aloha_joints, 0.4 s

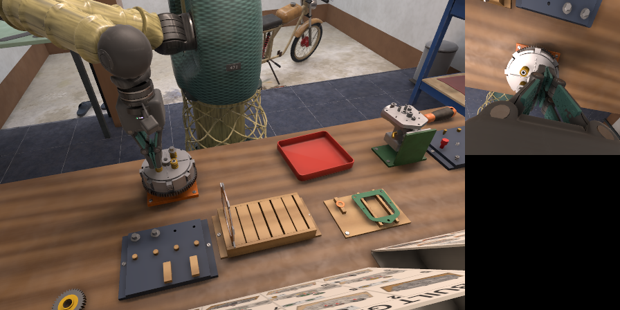R joints 133 51 52 98 -65 -85 -135, 743 -345 115, -1 0 -100, -14 -99 0, 0. Torso joints 456. Base. Camera 1266 -307 529, -73 19 -65, 29 96 -4
[2.325, 0.886, 0.902, 1.712, -1.129, -1.479, -2.359, 0.00, 0.456, 0.000, 0.000, 0.000]

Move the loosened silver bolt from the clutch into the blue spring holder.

[2.328, 0.886, 0.903, 1.710, -1.126, -1.481, -2.364, 0.00, 0.456, 0.000, 0.000, 0.000]
